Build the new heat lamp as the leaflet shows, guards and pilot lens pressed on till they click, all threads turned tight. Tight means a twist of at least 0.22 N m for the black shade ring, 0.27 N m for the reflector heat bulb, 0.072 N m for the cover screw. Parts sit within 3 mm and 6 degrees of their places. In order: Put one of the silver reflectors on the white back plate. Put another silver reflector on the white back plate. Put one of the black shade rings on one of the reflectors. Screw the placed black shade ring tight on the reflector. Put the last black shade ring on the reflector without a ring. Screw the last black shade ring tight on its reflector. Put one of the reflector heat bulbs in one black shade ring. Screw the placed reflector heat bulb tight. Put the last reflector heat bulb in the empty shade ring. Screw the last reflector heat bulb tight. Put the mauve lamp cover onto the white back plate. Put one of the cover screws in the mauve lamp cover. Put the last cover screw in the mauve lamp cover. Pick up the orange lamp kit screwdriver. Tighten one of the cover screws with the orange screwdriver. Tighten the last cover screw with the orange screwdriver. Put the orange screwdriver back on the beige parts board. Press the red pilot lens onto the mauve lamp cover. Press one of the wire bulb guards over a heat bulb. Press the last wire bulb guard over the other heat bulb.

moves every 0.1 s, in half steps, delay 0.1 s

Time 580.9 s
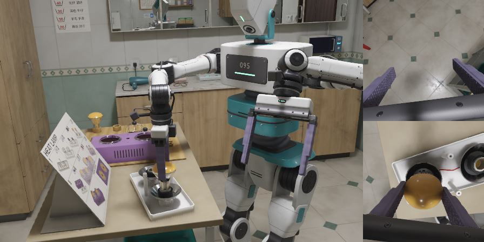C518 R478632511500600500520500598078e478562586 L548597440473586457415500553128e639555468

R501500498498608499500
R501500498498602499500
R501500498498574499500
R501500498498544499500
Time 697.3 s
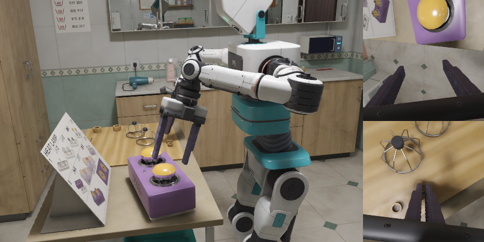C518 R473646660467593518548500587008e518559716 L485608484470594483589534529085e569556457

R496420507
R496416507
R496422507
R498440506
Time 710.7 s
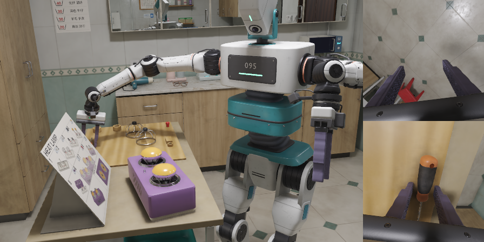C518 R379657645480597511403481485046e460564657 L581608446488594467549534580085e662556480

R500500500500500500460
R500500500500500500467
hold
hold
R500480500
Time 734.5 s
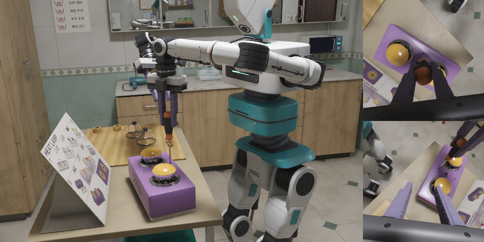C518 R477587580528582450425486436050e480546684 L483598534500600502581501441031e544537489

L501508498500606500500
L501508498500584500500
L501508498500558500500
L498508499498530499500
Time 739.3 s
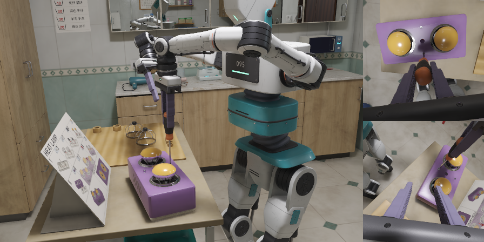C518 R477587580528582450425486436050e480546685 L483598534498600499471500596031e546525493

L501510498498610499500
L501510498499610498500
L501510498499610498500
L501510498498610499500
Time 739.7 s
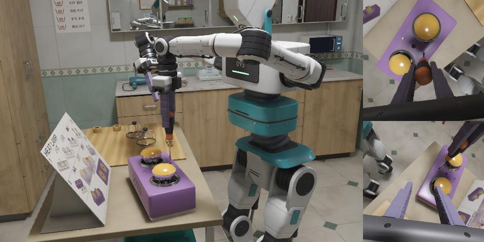C518 R476587580528582450425486436050e480546685 L483598534498600500560501580031e545531490

L501510498500610500500
L501510498500610500500e497516495
L501510498498610499500
L501510498498610499500
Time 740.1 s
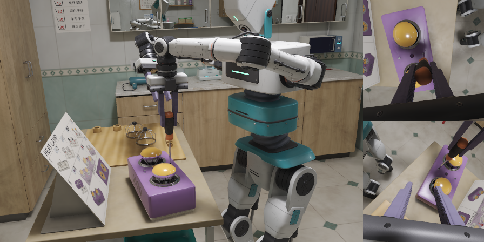C518 R477587580528582450425486436050e480546684 L483598534498600502600501510031e545534489

L501510498498610499500
L501510498498610499500
L499510498498610499500
L499510498498610499500
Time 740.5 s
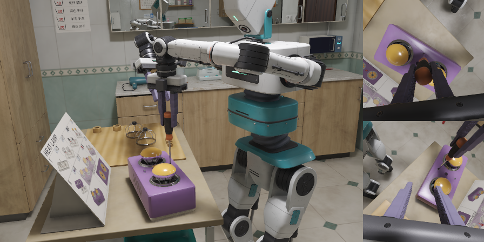C518 R477587580528582450425486436050e480546684 L483598534500600502574501433031e544538489

L499510498500606500500
L501510498500584500500e498506499
L501510498500558500500
L500510500500530500500
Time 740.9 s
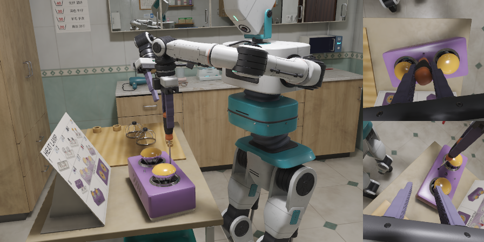C518 R477587580528582450425486436050e480546684 L483598534501600501525501403031e543539489

hold
hold
L499510498500502500500
hold
hold
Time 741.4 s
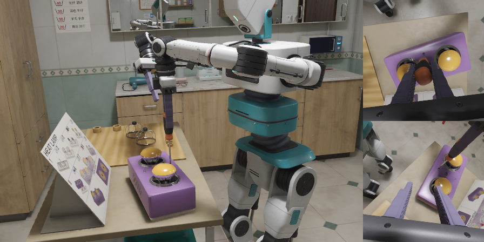C518 R477587580528582450425486436050e480546684 L483598534501600501517501401031e543539489

L500502500
L500496500500492500500
L500494500500454500500
L500494500500414500500
L500498500500396500500
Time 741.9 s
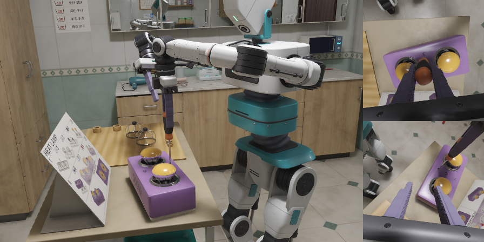C518 R476587580528582450425486436050e480546684 L483598534501600501532501405031e543539489

L498498499502394501500
L498498499502392501500
L500500500502392501500e506482500
L500500500500392500500
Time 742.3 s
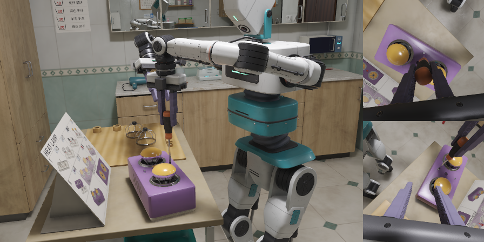C518 R476587580528582450425486436050e480546684 L483597534500600502595501468031e544535489

L500498500500392500500
L500500500502392501500
L500500500502392501500
L500498500500392500500e504478507
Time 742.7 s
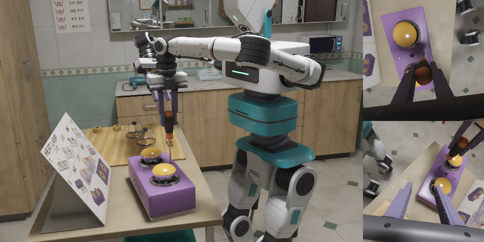C518 R476587580528582450425486436050e480546684 L483597534498600501592501539031e545533489

L500500500500392500500
L500500500500392500500
L500500500502394501500
L499498498500394500500e505476512
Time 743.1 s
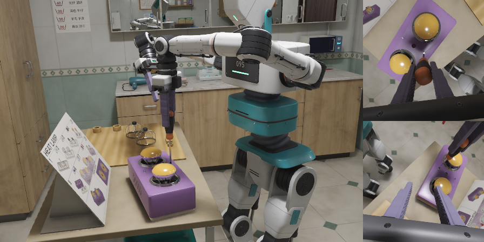C518 R476587580528582450425486436050e480546684 L483597534498600500534501594031e546529491

L501500498500392500500
L500498500500392500500
L500500500500392500500
L500500500500392500500
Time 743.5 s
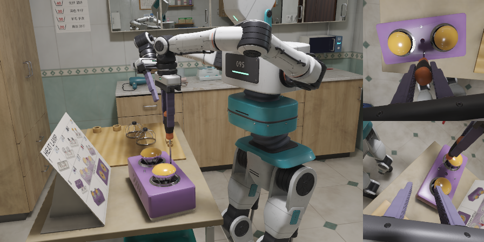C518 R476587580528582450425486436050e480546684 L483597534499600499445501583031e547523494

L500498500500392500500e504474518
L502498501500392500500
L502500501500396500500
L500500500500418500500
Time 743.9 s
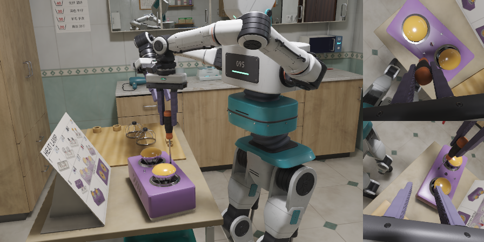C518 R476587580528582450425486436050e480546684 L483597534500600498401501515031e547518498

L500500500500446500500
L500508500500472500500
L500512500500498500500
L501512498500546500500
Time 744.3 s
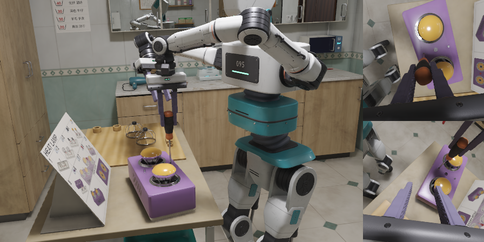C518 R476587580528582450425486436050e480546684 L483598534501600498402500480031e547517499

L501510498500588500500
L501510498500606500500
L501510498498610499500
L500510500498610499500e497522487
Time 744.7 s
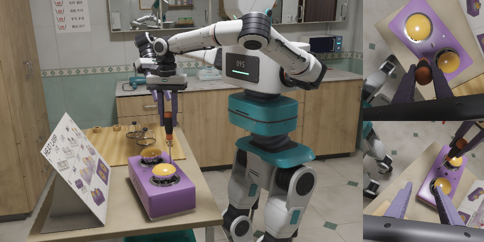C518 R477587580528582450425486436050e480546685 L483598534499600498410500543031e547521495

L501510498499610498500e497520489
L501510498499610498500
L501510498501610498500
L501510498500610500500
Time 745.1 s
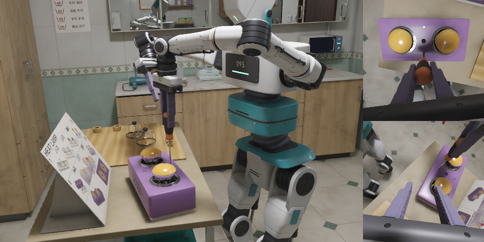C518 R476587580528582450425486436050e480546685 L483598534498600499471501596031e546526493

L501510498498612499500
L501510498498612499500
L501510498498610499500
L501510498498610499500e498518493
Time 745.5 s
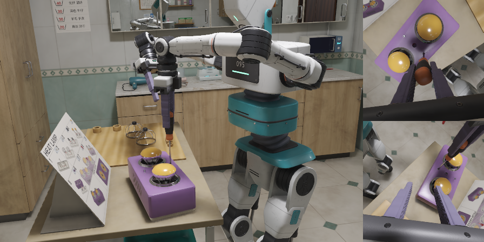C518 R477587581528582450425486436050e480546685 L483598534498600500542501591031e546530491

L501510498498610499500e498518493
L501510498498610499500e495520495
L499510498498610499500e495522495
L499510496499610498500e495520497
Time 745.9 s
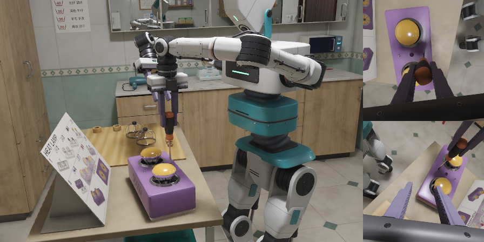C518 R477587580528582450425486436050e480546684 L483598535498600501595501530031e545533489

L499510498498610499500e494518498
L501510498498610499500e497518497
L501510498498610499500e494518500
L501510498500610500500e497518497
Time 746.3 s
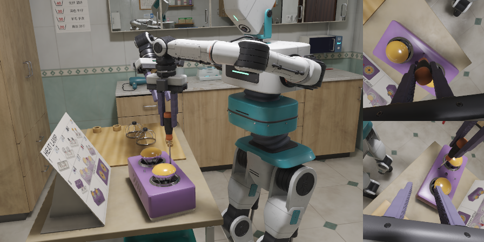C518 R477587580528582450425486436050e480546684 L483598534500600502587501450031e544536489

L501510498500606500500e496514499
L499510498500584500500e496514499
L499510498498558499500
L500510500498530499500
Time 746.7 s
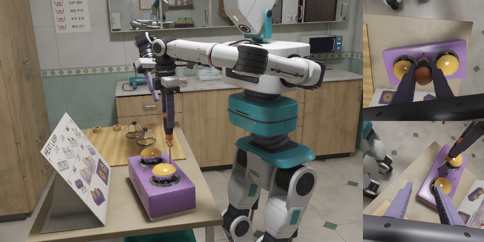C518 R477587580528582450425486436050e480546685 L483598534501600501525501403031e543539489

L501510498500510500500
hold
hold
L500502500
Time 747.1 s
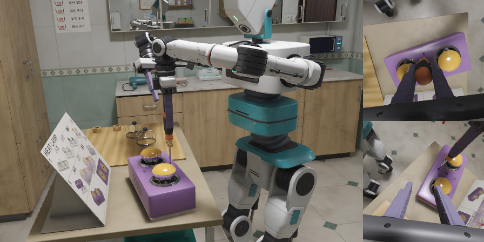C518 R477587580528582450425486436050e480546684 L483598534501600501517501402031e543539489

L500496500500494500500
L500494500500456500500
L500494500500414500500
L498498499500396500500
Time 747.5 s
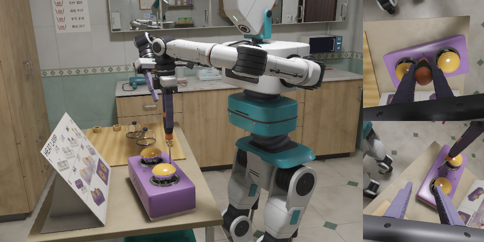C518 R476587580528582450425486436050e480546684 L483598534501600501532501405031e543539489

L498500499502392501500
L500500500502392501500e509482498
L500498500502392501500
R500500500 L500498500500392500500
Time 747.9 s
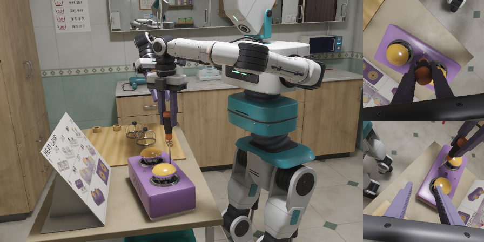C518 R476587580528582450425486436050e480546684 L483598534500600502591501458031e544536489

L500500500500392500500
L500500500502392501500
L498498499502392501500e505480503
L500500500500394500500
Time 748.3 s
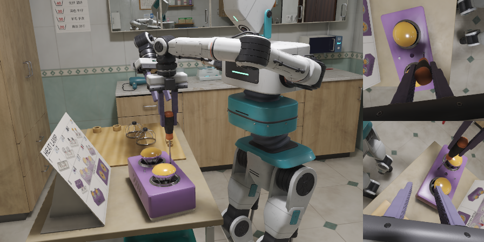C518 R476587580528582450425486436050e480546684 L483598534498600501592501539031e545533489

L500500500500394500500
L500500500500392500500
L500500500502392501500e503476511
L501500498500392500500
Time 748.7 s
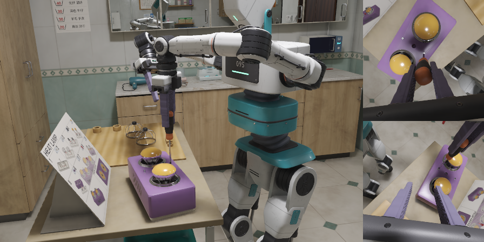C518 R476587580528582450425486436050e480546684 L483598534498600500524501597031e546527492

L500498500500392500500
L500498500500392500500
L500500500500392500500
L502500501500392500500
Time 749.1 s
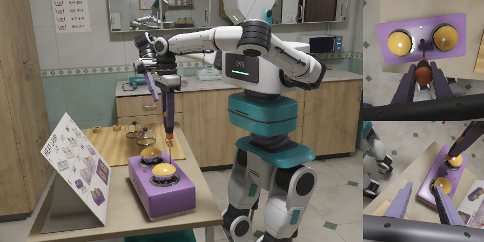C518 R476587580528582450425486436050e480546684 L483597534499600499453501589031e547523494

L501498498500392500500e506474516
L500500500500392500500
L500500500500396500500
L500500500500418500500
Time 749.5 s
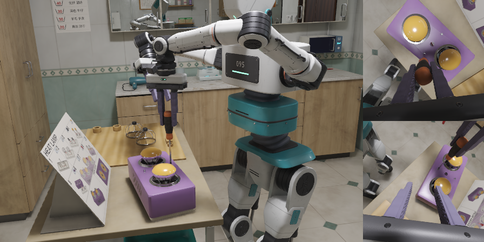C518 R476587580528582450425486436050e480546684 L483598534500600498401500515031e547518498

L500500500500446500500
L500506500500472500500
L500512500500498500500
L502512499500546500500
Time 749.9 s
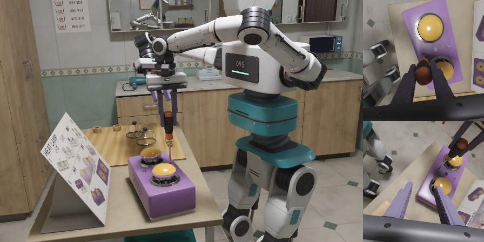C518 R476587580528582450425486436050e480546684 L483598534501600498402500480031e547516499

L501510498500588500500
L501512498500606500500
L501512498499610498500
L501512498499610498500
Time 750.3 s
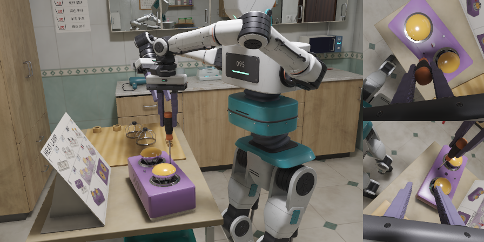C518 R477587580528582450425486436050e480546684 L483598534499600498406500533031e547520496

L501512498501610498500e498522485
L501512498500610500500
L501512498498610499500
L501512498498610499500
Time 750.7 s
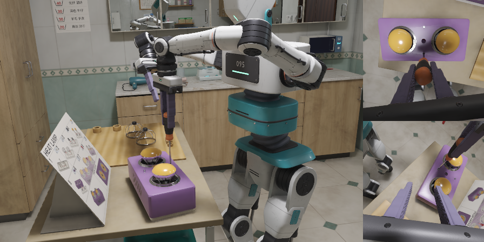C518 R477587580528582450425486436050e480546684 L483598534498600499471500596031e546525493

L501512498498612499500
L501512498498612499500
L501512498498610499500
L501512498498610499500e496520493
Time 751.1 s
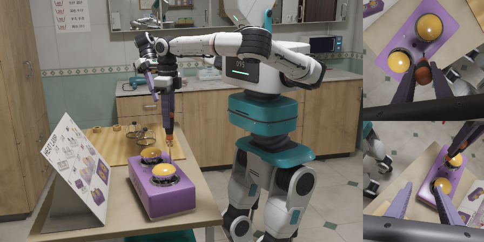C518 R477587580528582450425486436050e480546684 L483598534497600500551501586031e546530490

L499512498498610499500e495520495
L499512498498610499500e495520495
L499512498498610499500e497518495
L501512498498610499500
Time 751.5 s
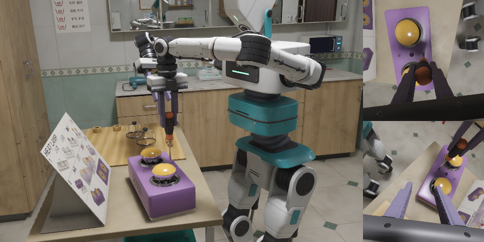C518 R477587580528582450425486436050e480546684 L483598535499600501598501520031e545533489

L501512498498610499500
L501512498500610500500
L499512496500610500500
L499512498500610500500
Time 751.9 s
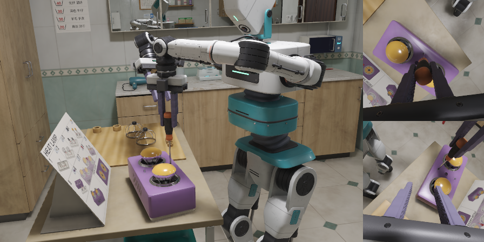C518 R477587580528582450425486436050e480546684 L483598534500600502581501441031e544537489

L499512498498606499500
L500512500498584499500
L501512498500558500500
L501512498500532500500
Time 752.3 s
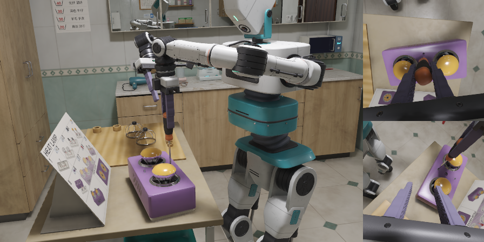C518 R477587580528582450425486436050e480546684 L483598534501600501525500403031e543540489

hold
hold
L500504500
L501496498500494500500
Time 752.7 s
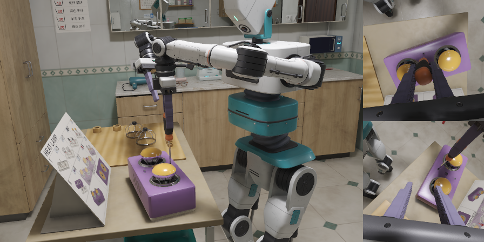C518 R477587580528582450425486436050e480546684 L483598534501600501517501401031e543540489

L501494498500454500500e504488499
L498494499500414500500
L499498502500396500500
L499500502502392501500
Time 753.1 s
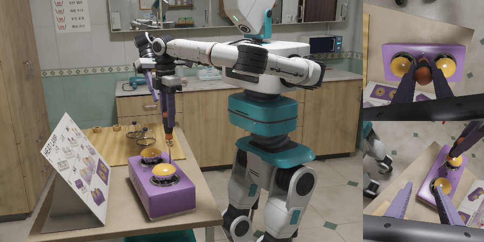C518 R476587580528582450425486436050e480546684 L483598534501600501558500418031e543538489

L498500499502392501500e509482498
L501500498500392500500
L500498500500392500500
L500498500500392500500
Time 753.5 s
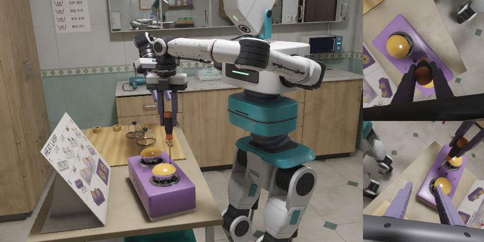C518 R476587580528582450425486436050e480546684 L483598534499600501600501498031e545534489

L500500500502392501500
L498500499502394501500e505480503
L498500499500392500500
L500500500500392500500
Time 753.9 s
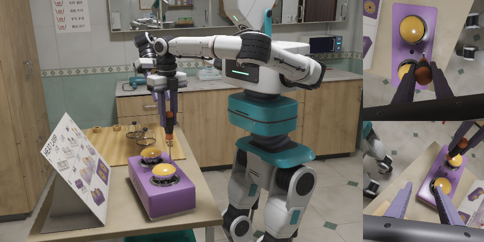C518 R476587580528582450425486436050e480546684 L483598534498600501569501573031e546530490

L500500500500392500500
L501500498500392500500
L501498498500392500500e505474512
L502500501500392500500
